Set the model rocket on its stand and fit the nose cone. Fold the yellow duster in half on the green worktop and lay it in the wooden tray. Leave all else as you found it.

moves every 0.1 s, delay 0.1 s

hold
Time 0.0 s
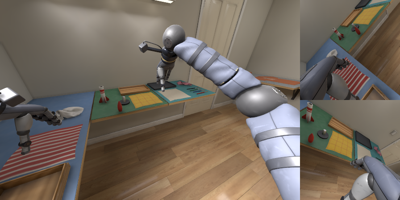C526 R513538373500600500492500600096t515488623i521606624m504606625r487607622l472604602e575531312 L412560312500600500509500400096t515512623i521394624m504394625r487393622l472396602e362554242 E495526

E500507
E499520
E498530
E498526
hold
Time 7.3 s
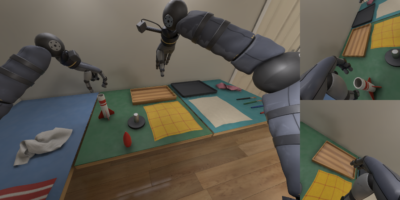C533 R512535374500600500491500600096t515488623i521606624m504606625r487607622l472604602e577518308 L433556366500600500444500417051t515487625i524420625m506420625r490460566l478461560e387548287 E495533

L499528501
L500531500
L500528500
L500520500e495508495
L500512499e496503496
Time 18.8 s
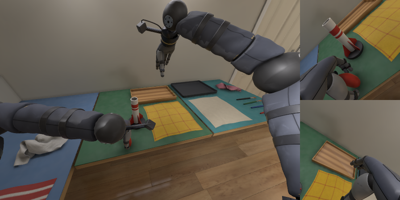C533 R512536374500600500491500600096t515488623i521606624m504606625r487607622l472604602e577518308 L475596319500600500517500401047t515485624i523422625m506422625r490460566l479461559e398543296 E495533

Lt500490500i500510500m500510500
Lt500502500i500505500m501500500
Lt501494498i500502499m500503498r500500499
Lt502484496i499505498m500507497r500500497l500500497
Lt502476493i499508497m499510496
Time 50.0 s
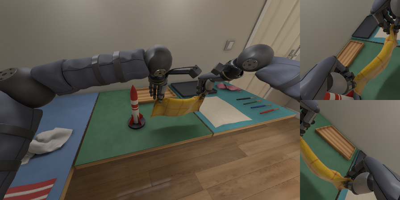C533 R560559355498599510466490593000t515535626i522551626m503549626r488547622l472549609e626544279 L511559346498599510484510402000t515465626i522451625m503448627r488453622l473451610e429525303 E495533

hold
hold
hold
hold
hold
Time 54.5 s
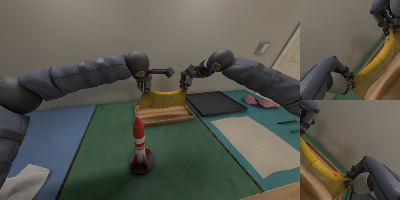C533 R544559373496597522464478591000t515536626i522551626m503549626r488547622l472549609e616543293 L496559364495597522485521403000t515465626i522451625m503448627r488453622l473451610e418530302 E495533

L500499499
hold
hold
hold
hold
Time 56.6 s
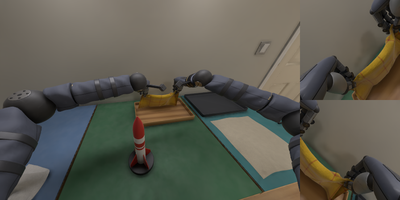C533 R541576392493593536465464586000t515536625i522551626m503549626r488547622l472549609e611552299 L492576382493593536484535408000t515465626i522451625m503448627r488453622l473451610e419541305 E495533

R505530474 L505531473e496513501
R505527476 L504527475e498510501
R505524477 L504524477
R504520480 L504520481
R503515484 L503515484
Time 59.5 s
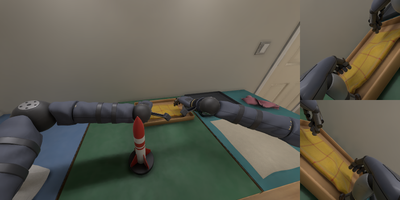C533 R544596373493593536465464586071t515503625i521589626m504589625r487590622l472592608e622560287 L496596363493593536485535408070t515496624i521411625m504411625r488411622l473412610e416550306 E495533

R500502501 L500501502
R500499502 L500498501
R500495501t500496500 L500495501t500504500
R500489500t500501500 L500489500500500500500t500499500
R501483498499501500500t500505501 L500482498499500500500t500495500
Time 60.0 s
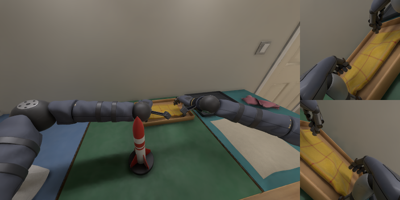C533 R544594373493593536465464586077t515497624i521589626m504589625r487590622l472592608e622559287 L496595363493593536484535407076t515502624i521411625m504411625r488411622l473412610e416549305 E495533

R501477495497500500500t500506501 L500477496497500499500t500494500e498483497
R501472493495500499500 L501472493494500499500e500481497
R502468490493500499500 L502467489493500499500e499481496
R502466485493500499500 L503466485493500499500e501480496
R504464479494500498500 L504465480494500499500e501479495
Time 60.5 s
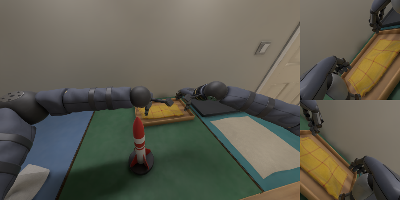C533 R545580369494596528465472589071t515504625i521589626m504589625r487590622l472592608e622553287 L496580359495596527485526405070t516496624i521411625m504411625r488411622l473412610e416541304 E495533

R505463474494500498500 L506463473494500499500
R505464470494500499500 L506464470494500499500
R505465470494500499500 L506465470495500499500
R505471475495500499500 L504471475496500499500
R504480483497500499500 L503480482497500499500
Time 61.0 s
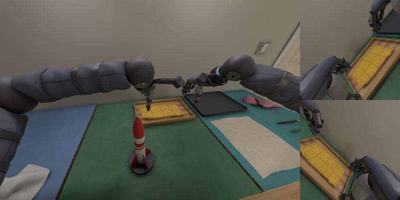C533 R548561354497598517464483592071t515504625i521589626m504589625r487590622l472592608e623546284 L500560344497598518485517403070t516496624i521411625m504411625r488411622l473412610e417529301 E495533

R502489491498500500500 L502489490498500500500
R500495497
R500499499
hold
L500500500
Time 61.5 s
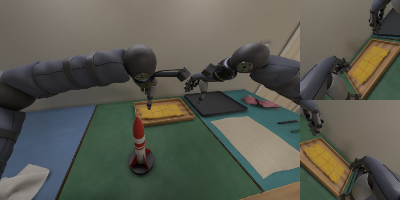C533 R549556350497599515464485592071t515504625i521589626m504589625r487590622l472592608e624543283 L500556340497599515486515402070t516496624i521411625m504411625r488411622l473412610e418526300 E495533

hold
hold
hold
hold
hold
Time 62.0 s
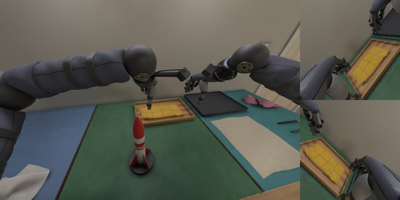C533 R549556350497599515464485592071t515504625i521589626m504589625r487590622l472592608e624543283 L500556340497599515486515402070t516496624i521411625m504411625r488411622l473412610e418526300 E495533

hold
hold
hold
hold
hold
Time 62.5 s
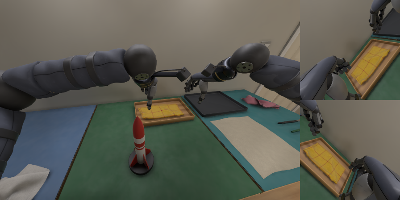C533 R549556350497599515464485592071t515504625i521589626m504589625r487590622l472592608e624543283 L500556340497599515486515402070t516496624i521411625m504411625r488411622l473412610e418526300 E495533

done
